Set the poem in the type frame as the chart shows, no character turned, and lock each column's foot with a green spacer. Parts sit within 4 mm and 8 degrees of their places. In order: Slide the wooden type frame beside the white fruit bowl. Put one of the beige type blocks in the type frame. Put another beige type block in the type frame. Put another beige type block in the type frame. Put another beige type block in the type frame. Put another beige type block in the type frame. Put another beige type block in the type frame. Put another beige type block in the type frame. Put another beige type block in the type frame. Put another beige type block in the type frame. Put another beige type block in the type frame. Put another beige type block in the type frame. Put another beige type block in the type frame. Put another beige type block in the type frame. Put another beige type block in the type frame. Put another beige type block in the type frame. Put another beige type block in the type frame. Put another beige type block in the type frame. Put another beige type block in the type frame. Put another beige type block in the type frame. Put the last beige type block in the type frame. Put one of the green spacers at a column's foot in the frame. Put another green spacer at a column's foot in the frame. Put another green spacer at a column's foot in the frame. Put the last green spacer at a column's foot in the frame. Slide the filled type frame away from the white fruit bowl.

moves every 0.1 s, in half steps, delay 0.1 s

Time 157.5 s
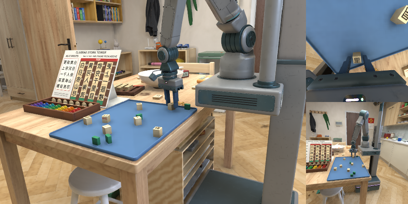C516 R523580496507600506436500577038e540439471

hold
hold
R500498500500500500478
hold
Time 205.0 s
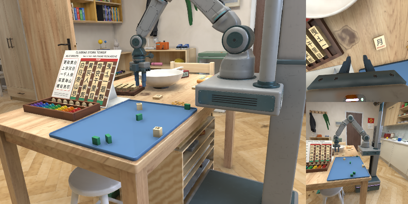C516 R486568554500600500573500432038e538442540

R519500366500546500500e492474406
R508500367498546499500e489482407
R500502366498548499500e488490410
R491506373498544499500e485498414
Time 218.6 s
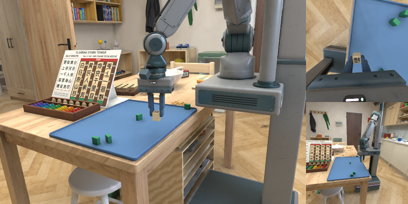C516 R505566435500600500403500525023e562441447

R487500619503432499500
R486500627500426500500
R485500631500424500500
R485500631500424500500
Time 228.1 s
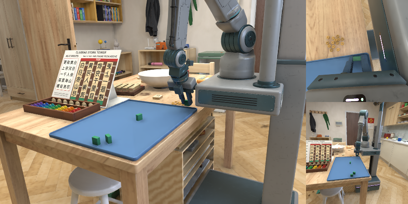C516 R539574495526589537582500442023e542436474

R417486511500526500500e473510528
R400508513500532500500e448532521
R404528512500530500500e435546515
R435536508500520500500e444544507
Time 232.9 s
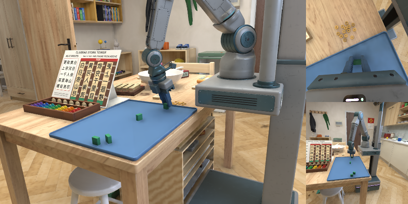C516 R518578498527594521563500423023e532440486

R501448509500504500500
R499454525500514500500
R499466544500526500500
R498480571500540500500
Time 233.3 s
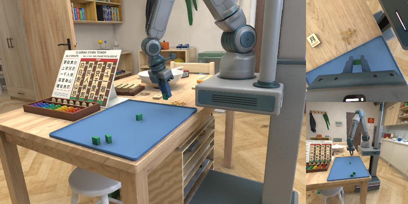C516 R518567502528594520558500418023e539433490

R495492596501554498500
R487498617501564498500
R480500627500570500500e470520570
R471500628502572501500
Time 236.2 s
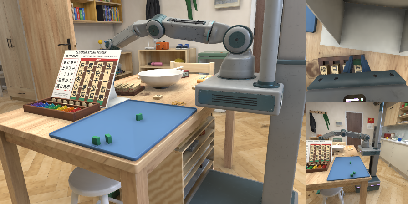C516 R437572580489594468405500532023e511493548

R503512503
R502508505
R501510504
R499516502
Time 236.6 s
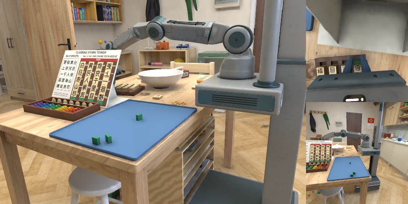C516 R438574581489594468405500532023e511495548

R500516500
R502514501
hold
R500504500
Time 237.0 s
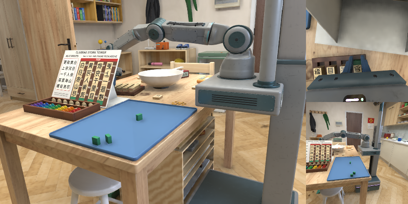C516 R438577581489594468405500532023e511497549

hold
hold
R500500500500500500510
R500500500500500500508
hold
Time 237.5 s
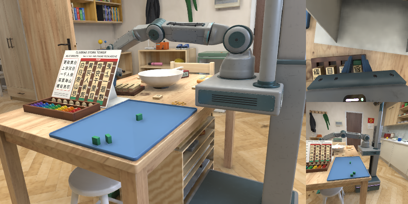C516 R438577581489594468405500532033e511497549

hold
R500488500
R500466500
R509452499500498500500
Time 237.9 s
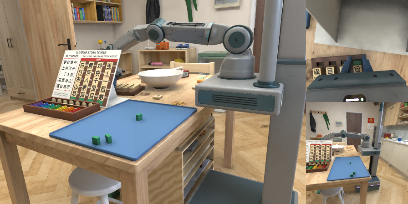C516 R438577581490594468405500532031e511496549

R526456499502494501500e499444478
R551472495503488499507e505428470
R574486491505484498500
R598496482507478498500
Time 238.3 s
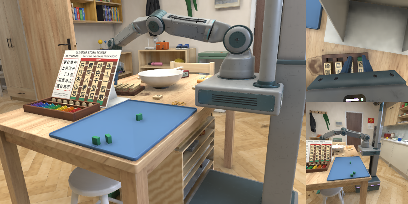C516 R443569580491594468404500528032e511485545

R614498473507474498500
R619498460508474496500
R616498450510474497500
R609500435510472497500
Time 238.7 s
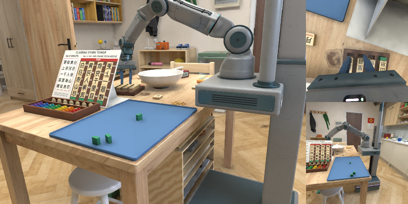C516 R465568575496596472401499512038e517465537

R601500422509472499500e534426440
R587500408509472499500
R572498396509472499500
R554498386509472499500
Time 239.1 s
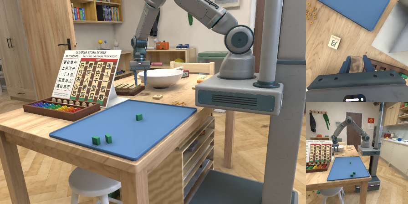C516 R486568560501598478400499492038e525448525

R539500380509472499500
R526500375508472501500
R515500371506472500500
R504500372508474503500
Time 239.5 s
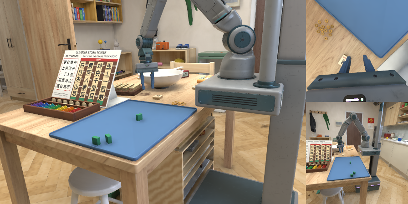C516 R496568532504599486405500470038e533437507

R496500371508474503500
R489498373508472503500
R482500374508472503500
R477502375507474505500
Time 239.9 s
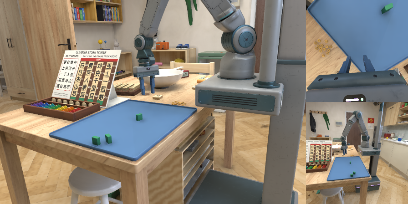C516 R495568505504600493413500451038e537435491

R474504373505474504500
R471506381504474506500
R470512394504476506500
R476514415505482504500e501524439
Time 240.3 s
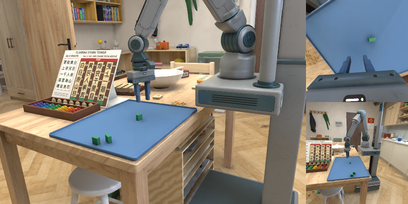C516 R490569483502600497422500437038e538437479

R482516438503486503500e496524452
R490514464501492503500
R495508485
R499502497
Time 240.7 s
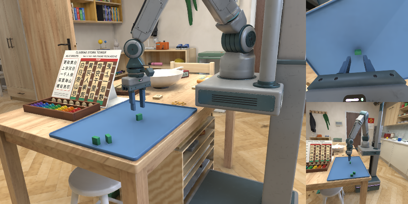C516 R486572469500600500429500429038e537442469

hold
hold
hold
R500516500
R500532500
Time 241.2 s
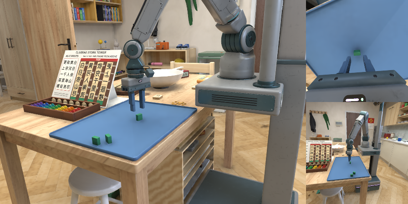C516 R486572468500600500429500430038e537443469

R500536500
R500530500
R500516500
hold
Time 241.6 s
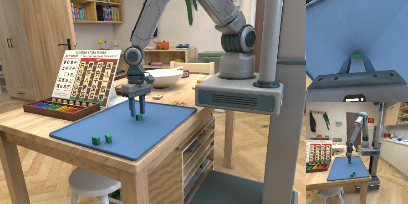C516 R486579468500600500429500430038e533446468

hold
hold
R500500500
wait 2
R500500500500500500478
hold
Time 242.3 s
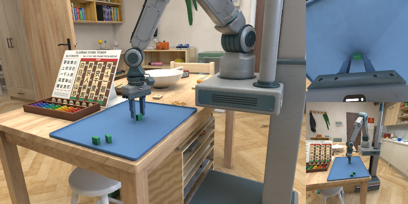C516 R486580468500600500429500430037e533446468

hold
hold
R500488500
R500468500500500500490
R502452505500498500500
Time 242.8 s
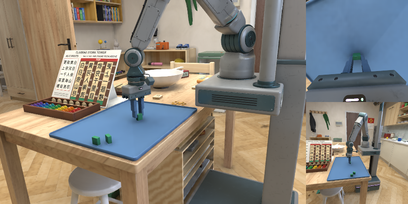C516 R486578468500600500429500430023e535445469

R503446510500496500500
R508452524501490498500
R511462545501480498500
R517476570500470500500
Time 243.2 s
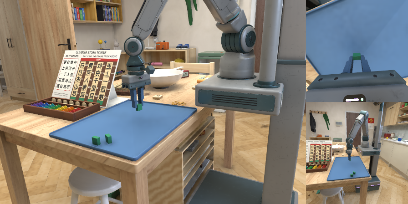C516 R487569471500600500432500427023e539439471

R523490595500458500500
R527498614500450500500
R525500626501444498500
R519500630503442499500
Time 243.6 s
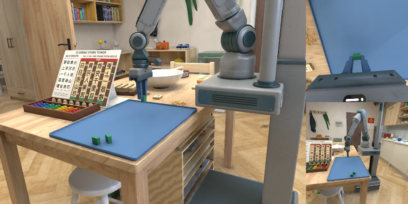C516 R492566492500600500459500409023e540433490

R514500633502442501500
R509500635500442500500
R502500637501442498500
R490500633503442499500e493512583
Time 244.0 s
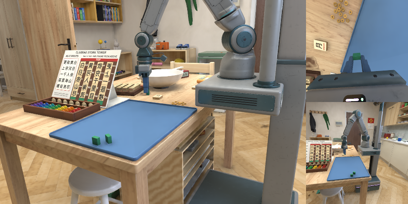C516 R494566516500600500495500400023e539432505

R480500631502442501500e492518580
R466500628500442500500
R452500625500442500500
R437500615502442501500
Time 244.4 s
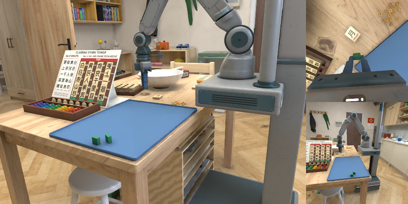C516 R490566544500600500537500407023e537436523

R423500606502442501500
R409500593502442501500
R395502579502442501500
R392506563502444501500
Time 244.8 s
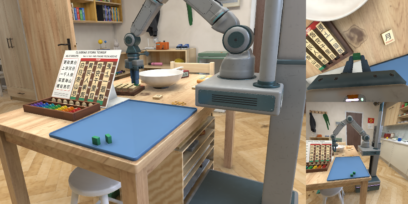C516 R474566566500600500572499430023e532447539

R396510547502450501500
R412514532500460500500
R436514517500470500500
R461512507501482503500
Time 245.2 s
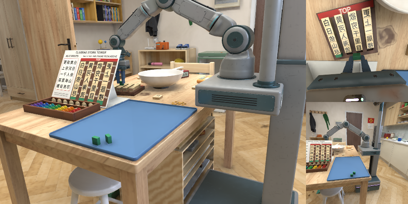C516 R453567577501600500592499460023e523464548

R482506502
hold
R501500498500500500500
hold
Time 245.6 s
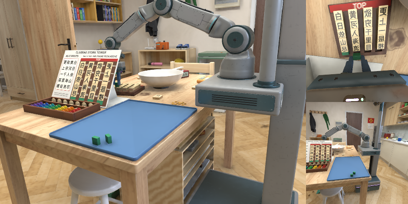C516 R448569578500600500595500468023e520469549

hold
hold
R500512500
R501522498
R502528501
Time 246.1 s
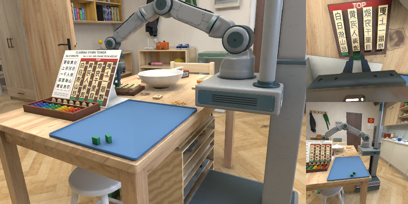C516 R448571578500600500595500468023e520470549

R501524503
R502522505
R501520503
R501516503
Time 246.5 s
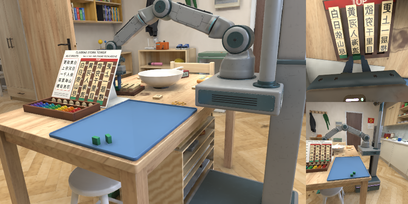C516 R448575578500600500595500468023e519472549

R502516501
hold
hold
hold
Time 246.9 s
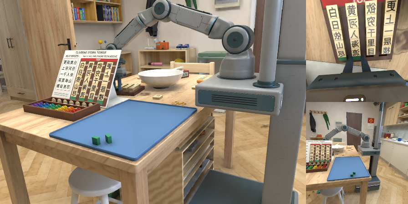C516 R448578579500600500595500468023e518474550

R503500499500500500510
R503500499500500500508
hold
R500500500
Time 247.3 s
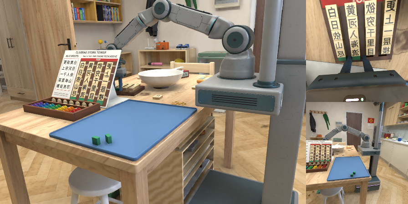C516 R448578578500600501595501468031e519474550

R500488500
R500466500
R509450499
R527452497500502500500
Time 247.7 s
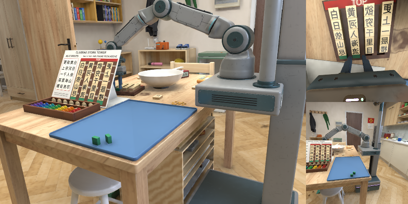C516 R449572578500600501595501468031e520470549

R553468489498506499507e530440487
R578486479498508499500
R598496463500510500500
R609498446500514500500
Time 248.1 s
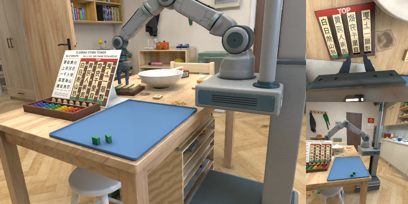C516 R461568575500600500593500464038e525460547

R608498426500514500500
R595500407499514497500
R577500392499514497500
R558500381499514497500
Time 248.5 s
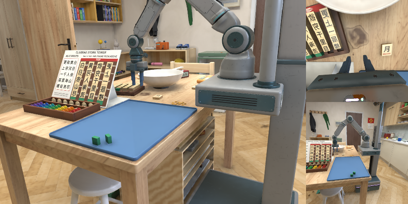C516 R484568556500600500588501453038e537441537

R542500373500514500500
R527502367498514499500
R515500365498514499500
R505500363498514499500
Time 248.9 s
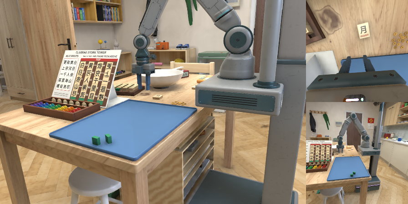C516 R490568533500600500584501445038e538436525

R494500364500514500500
R487500366498514499500
R483500366498514499500
R479500365498514499500e489510413
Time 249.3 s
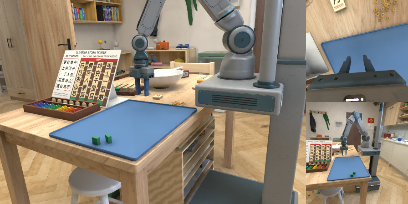C516 R489568505500600500577500437038e536435508

R473500365500514500500
R469500368500514500500
R468500371498514499500
R464498370498514499500
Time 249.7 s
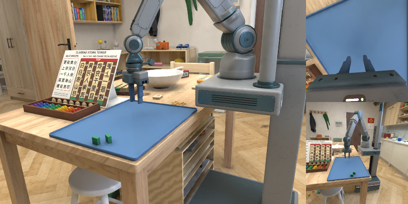C516 R484568477500600501570500429038e534437490

R462500371500514500500
R460500371499514502500
R457500372499514502500
R455502373497514501500
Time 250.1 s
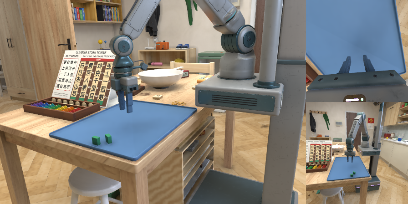C516 R475568446500600501562500421038e531447472

R456508380498514499500
R459512391500512500500
R466516413499510502500
R476518438
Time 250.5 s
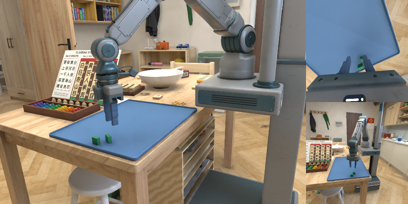C516 R467570425500600501555500417038e528456462

R485514465497504501500
hold
R499502497
R501500503500500500500
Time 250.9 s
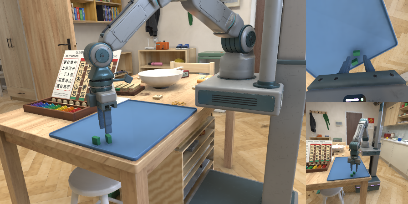C516 R465572419500600500553500415038e526463457

hold
hold
R500516500
R500532500
R499538502
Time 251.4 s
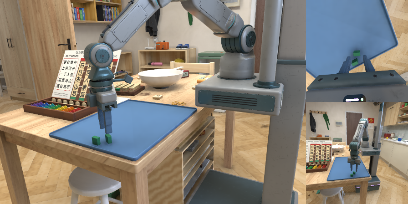C516 R465574419500600500553500415038e525465456

R499530502
R500518500
hold
hold
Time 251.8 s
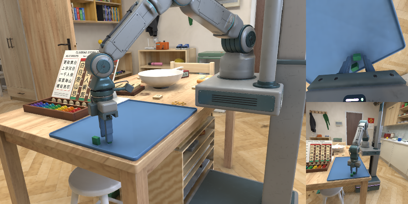C516 R465580419500600500553500415038e524468456

hold
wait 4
R498500499500500500478
hold
hold
